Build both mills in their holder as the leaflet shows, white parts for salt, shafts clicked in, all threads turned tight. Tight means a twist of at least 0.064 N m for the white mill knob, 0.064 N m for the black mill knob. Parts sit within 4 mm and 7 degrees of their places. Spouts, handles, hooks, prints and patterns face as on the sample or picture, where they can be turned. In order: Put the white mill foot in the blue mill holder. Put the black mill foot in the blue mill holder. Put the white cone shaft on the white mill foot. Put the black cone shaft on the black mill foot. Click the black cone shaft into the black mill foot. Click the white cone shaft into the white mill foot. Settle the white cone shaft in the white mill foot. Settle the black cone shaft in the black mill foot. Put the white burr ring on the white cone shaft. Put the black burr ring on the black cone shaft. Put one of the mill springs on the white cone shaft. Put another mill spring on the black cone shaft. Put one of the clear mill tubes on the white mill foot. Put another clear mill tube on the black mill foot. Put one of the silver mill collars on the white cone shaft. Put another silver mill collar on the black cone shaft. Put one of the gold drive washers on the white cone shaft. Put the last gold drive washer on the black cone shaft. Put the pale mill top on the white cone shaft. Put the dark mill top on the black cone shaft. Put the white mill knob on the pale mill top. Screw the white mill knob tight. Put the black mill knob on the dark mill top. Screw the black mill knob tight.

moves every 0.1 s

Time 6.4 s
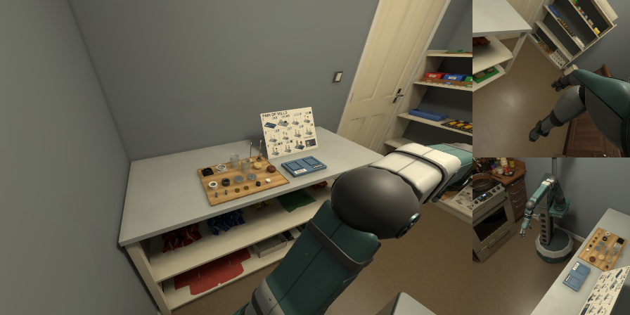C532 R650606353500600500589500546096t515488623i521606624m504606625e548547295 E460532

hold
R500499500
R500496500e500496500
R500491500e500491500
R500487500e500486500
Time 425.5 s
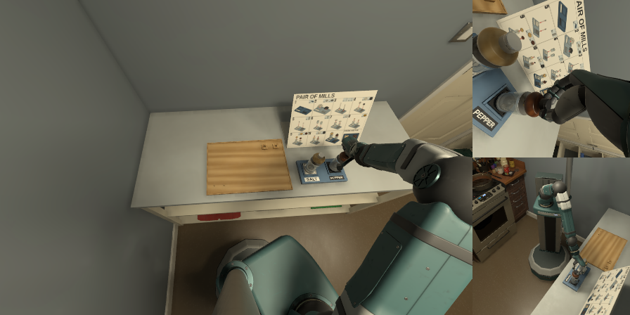C562 R627675351549587504491501600021t515526624i524563626m506561626e580560269 E562562

Rt501509499i499496499
R500500499500501501500t501508499
R501499500500504504500
R502499501500509509500m500498499
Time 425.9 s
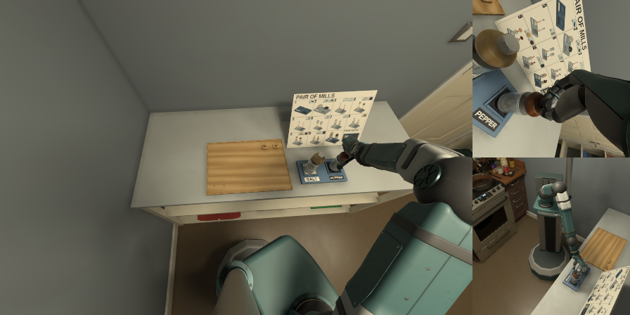C562 R627675351546589502495500600020t515528625i524563626m506562626e580560269 E562562

R504498501501518517500
R505498501503527524500
R505498500507536528500
R506498499512542529500i500495499
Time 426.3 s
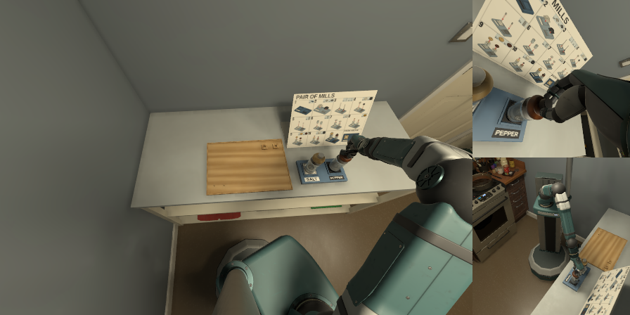C562 R627675351511599496537500593019t515528625i524563626m507562625e582562269 E562562

R506499497517544528500
R504500495521544526500t501507498m500498499
R503500494523539521500
R502500494523532517500
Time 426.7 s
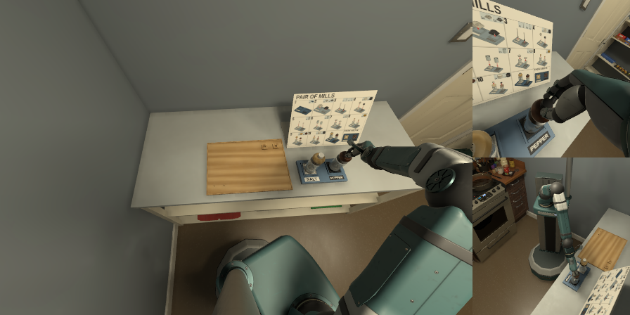C562 R628675350482594528583499556018t514529624i525562626m507562625e584561267 E562562

R501500496518522511500
R501500497513514507500
R501500499507507503500
hold
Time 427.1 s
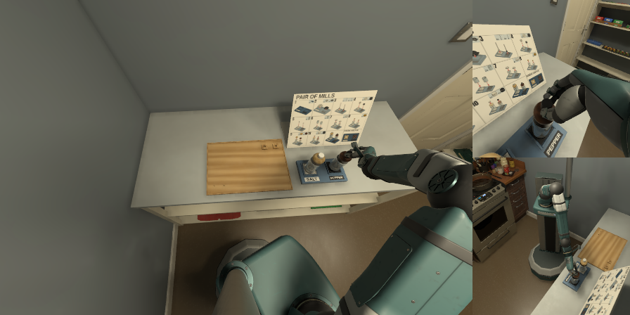C562 R628675350480586547592500540018t514529624i525562626m507562625e585561267 E562562

R500499500t503506499
hold
R499499500499499500500t503505500i499497499
R499499501496496498500t501502500i500499500m500499500
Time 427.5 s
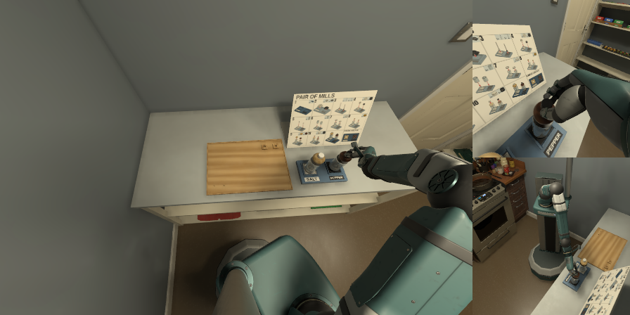C562 R628675350480587545591500541018t514529625i525562626m507562625e585561267 E562562

R500499502491491496500t500499500i500501500m500501500
R500499503484483491500t499497499i500503500m500504500
R499498504479474487500t499495499i500505499m500506500
R497498505477465481500t500495499i499507499m500506500
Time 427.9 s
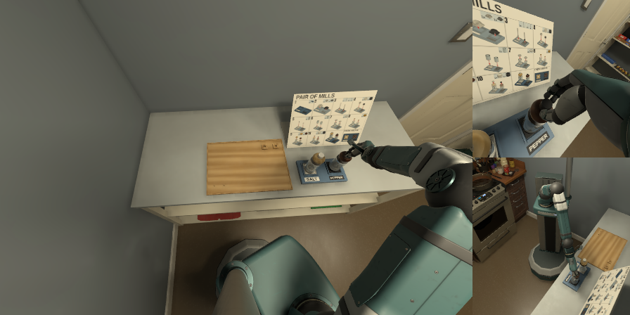C562 R628675351485597518575499566026t513525624i525566626m507566625e584561267 E562562

R495499505478458477500t501498500
R494500504481456473500t501501500i499502500
R494501502486456471500
R494501500491461471500t501501500
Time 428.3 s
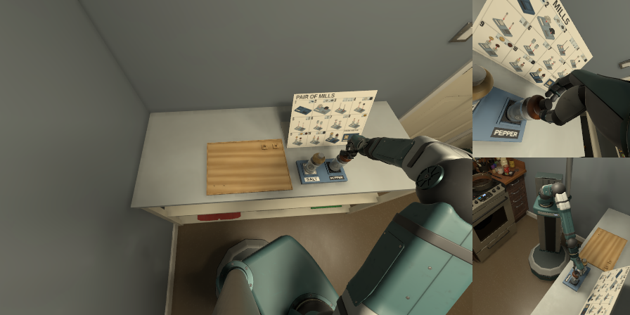C562 R627675351523597495521500598029t514525624i524569625m507569625e582562269 E562562

R495501499495467473500m500500501
R496501498498477479500
R497501499499486486500
R499501499500493493500
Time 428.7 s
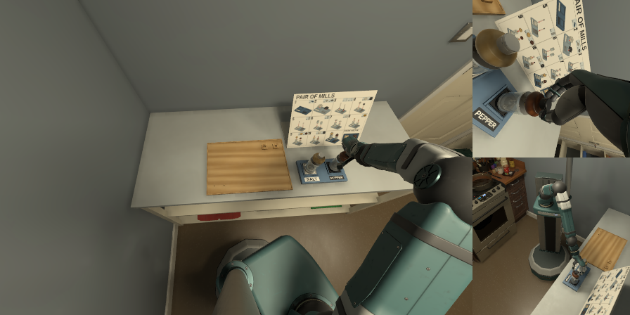C562 R627675351549587503492501600029t515524624i524569625m507569626e580560269 E562562

R500500500
R500500500
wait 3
Rt500504501i500495500m500494500
hold
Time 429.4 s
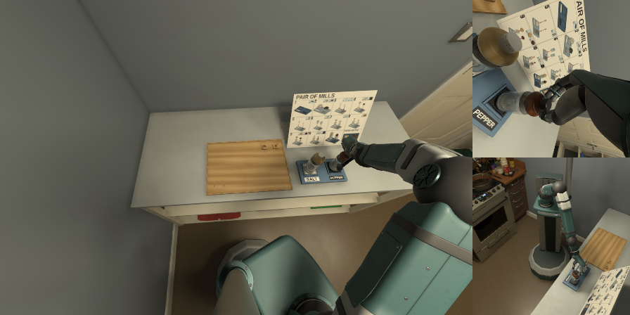C562 R627675351549587504491501600028t515525624i524568626m507568626e580560270 E562562

Rt500504500i500495500m500494500
Rt500506500i500494500m500494500
Rt500501500i500494500m500499500
Rt500502499i500499499m500498499
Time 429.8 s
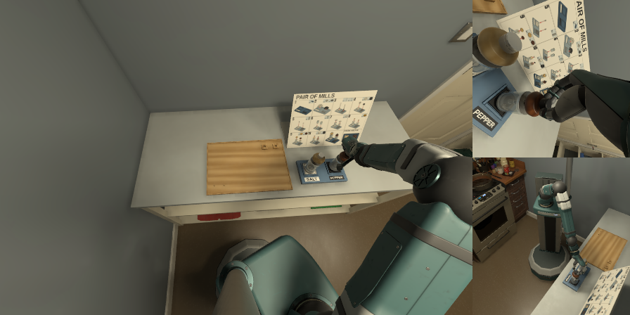C562 R627675351549587504491501600020t515528625i524563626m507562626e580560270 E562562

Rt501507498i499498499m500497498
Rt501506498i500500499
R501500500500502502500
R501499500500506507500t500504499i500498499
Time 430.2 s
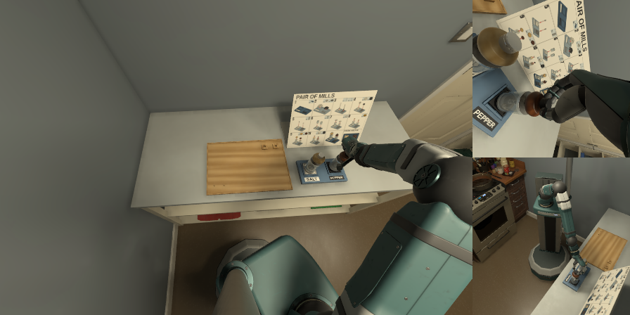C562 R627675351548587504492500600019t515528624i524563625m507562626e580560270 E562562

R502498500501514514500
R504498501502522521500
R505498501505531526500
R506498499509539529500
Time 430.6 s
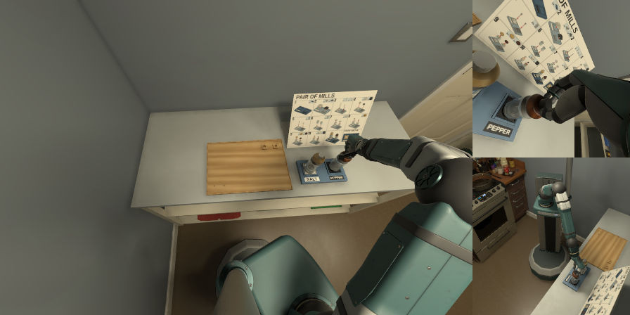C562 R627675351522597495522499597019t515528624i524562625m507562625e581561269 E562562

R506499497514544529500t501505499
R505500496519545527500
R504501495522541523500t501506499
R503501494523536519500
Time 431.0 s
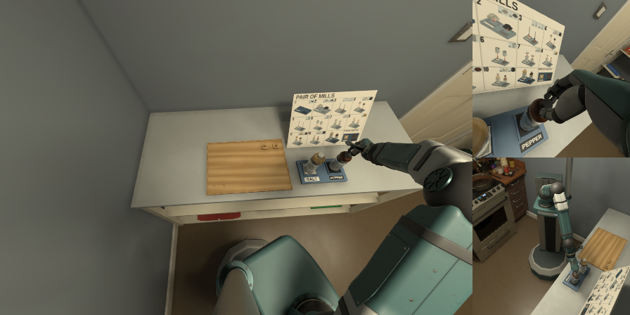C562 R628675351485597519576499565019t515528624i524563625m507562625e584561268 E562562

R501501495521527514500
R500501497516518509500
R500501498510510505500t501505499m499498500
hold
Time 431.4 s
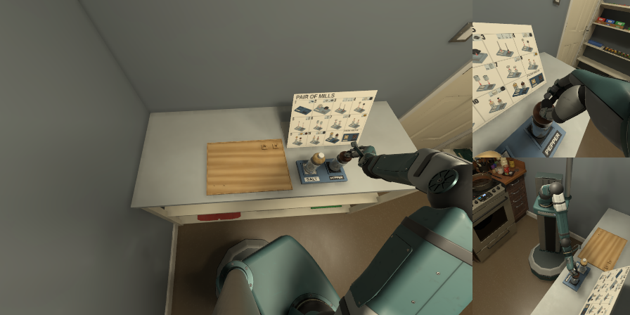C562 R628675350480587546591500540019t515528625i524563625m507562625e585561267 E562562

hold
hold
hold
R500500501496496498500t501504499i499499500m500498499
R500500502491491496500t500501500i500499500m500499500
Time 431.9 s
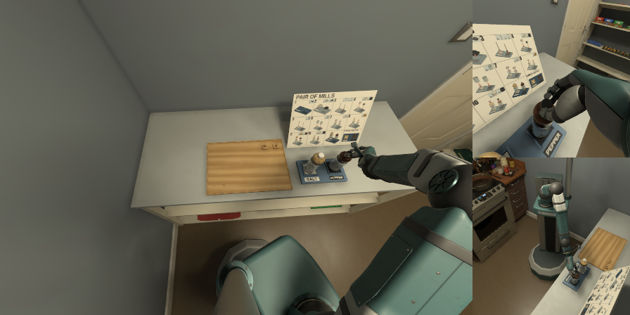C562 R628675350480588544591499542020t515528625i524563625m506562626e585561267 E562562

R499499504484483491500t500499500i500501500m500501500
R499499505479474487500t500497500i500503500m500504500
R497499506477465481500t500495500i500505500m500505500
R496499505478458477500i500504500
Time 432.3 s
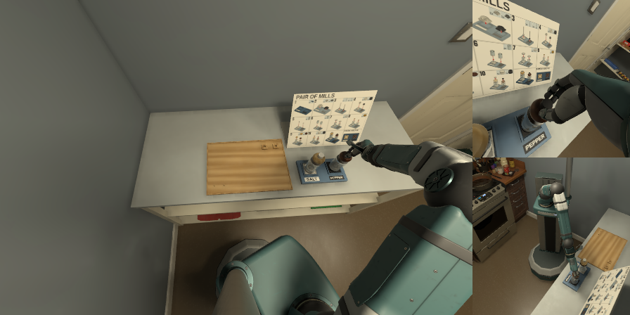C562 R628675351488598513570499571025t515525625i524566625m506565625e584561268 E562562

R495499503481456473500t500499500m500504500
R494500502485456471500
R493501500491461471500
R494501499495467473500i500501500
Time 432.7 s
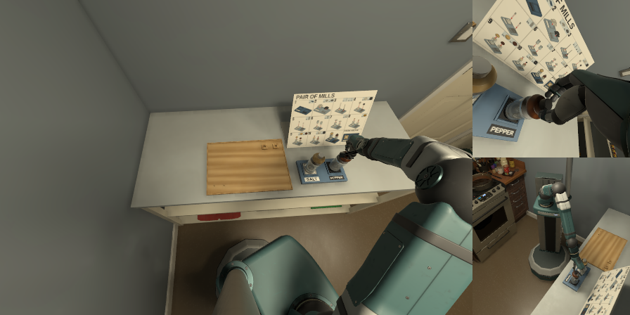C562 R627675351528596496515500599030t515524625i524568625m506569626e581561269 E562562

R496501499498477479500
R498501499499486486500
R499501499500493493500
hold
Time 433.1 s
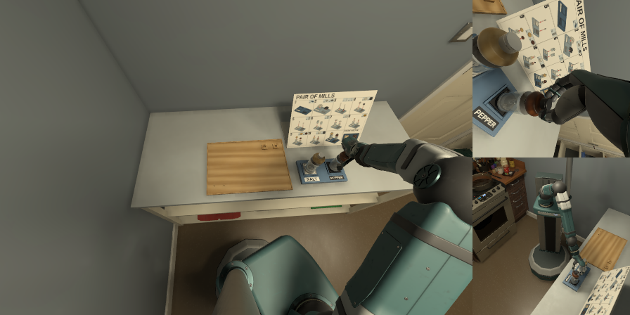C562 R627675351549587504491501600030t515524625i524569625m506569626e580560269 E562562

Rt500501500
hold
Rt500506500i500495500m500495500
Rt500506500
Rt500506500m500495500
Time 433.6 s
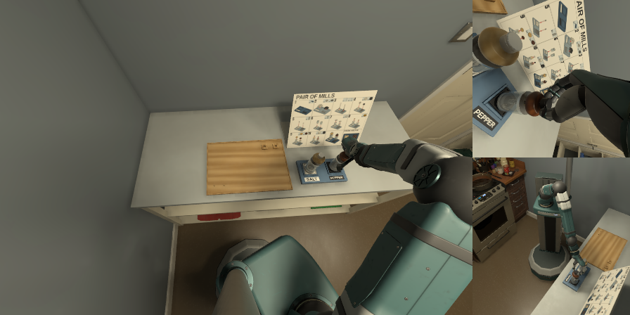C562 R627675351549587504491501600021t515529625i524565625m506565626e580560270 E562562

Rt500501500i500495500m500494500
Ri500495500
Rt500503499i499500500m500499499
R500500500t500509498i499500499m500499498
hold
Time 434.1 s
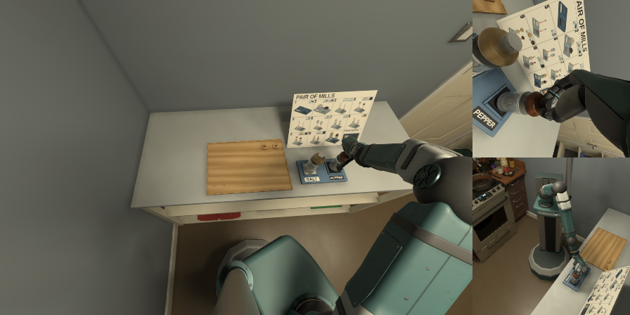C562 R627675351549587504491501600020t515529625i524564625m506563626e580560269 E562562

R500499500500501501500i500498499m500497499
R501499500500504504500
R502499501500509509500i500497500
R504498501501518517500
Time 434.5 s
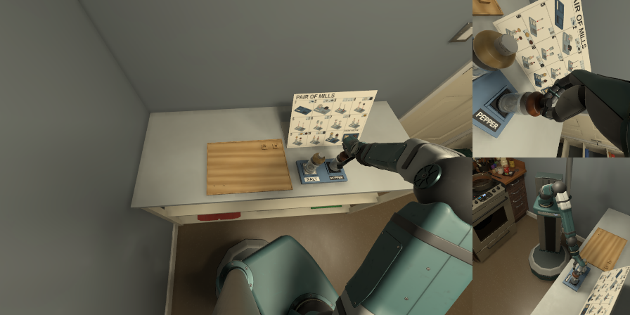C562 R627675351544590501497500600019t515530625i524564625m506564625e580561269 E562562

R505498501503527524500
R505498501507536528500
R506498499512542529500
R506499497517544528500
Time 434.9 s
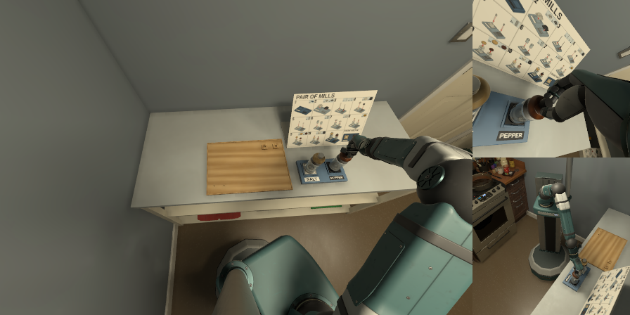C562 R628675351505600498545499589018t514530625i524564626m506563625e583562269 E562562

R504500495521544525500
R503500495523539521500t502506499i499496499
R502501494523532517500
R501501496518522512500
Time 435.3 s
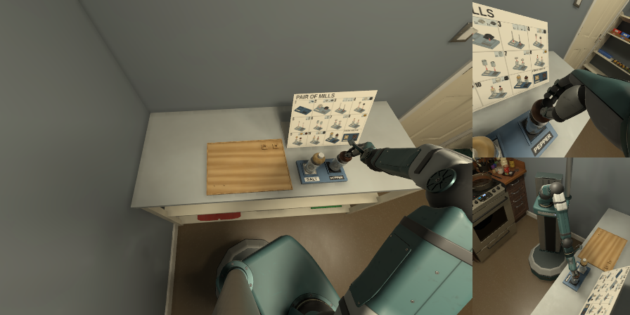C562 R628675350481592533586499551018t514530625i524564626m506562625e584561267 E562562

R501501497513514507500
R501500499507507503500
hold
hold
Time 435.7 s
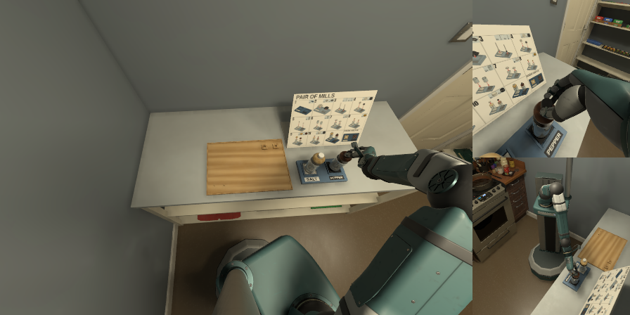C562 R628675350480586546592500540018t515530625i524564626m506562625e585561267 E562562

R500499501496496498500t502505499i500497499m500499500
R500499502491491495500t501502500i500499500
R499499504484482491500t500499500i500501500m500501500
R498499504479473487500t499497500i500503500m500504500
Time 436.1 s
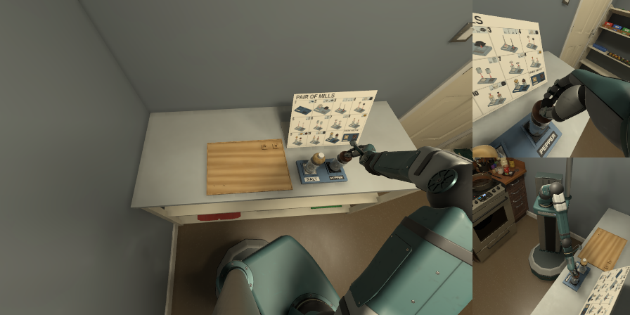C562 R628675350481593533586499552020t515529625i524564626m506562625e584561267 E562562

R497498505477465481500t499495500i500506500m500506500
R496499505478459477500t500495499m500507500
R495500504481456473500t500497499i500503499m500504500
R494500502485456471500t500499499i500500499m500501500
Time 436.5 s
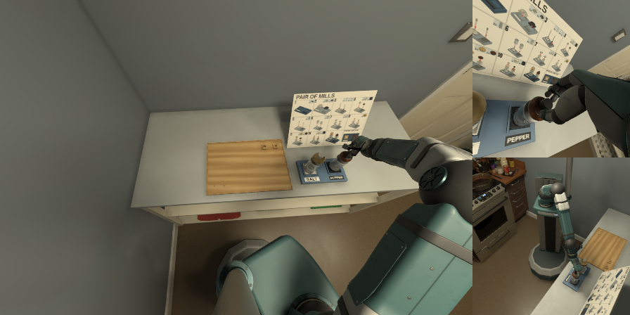C562 R628675351506600498544499590030t515524625i524570626m506569625e583562269 E562562

R493501500490461471500
R494502499495467473500t500501500
R496501498498477479500
R497501499500486486500
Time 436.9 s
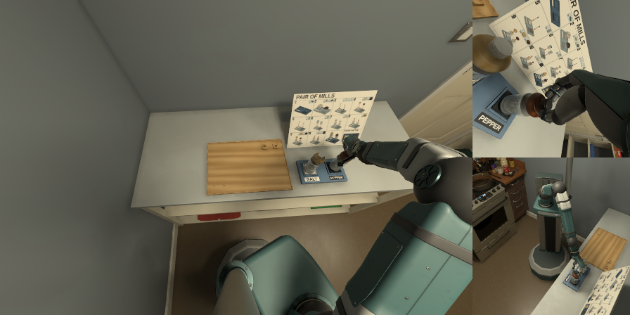C562 R627675351544590501497500600029t515524624i524569625m506569625e580561269 E562562

R499500499500493493500
hold
R500500500500500500500
hold
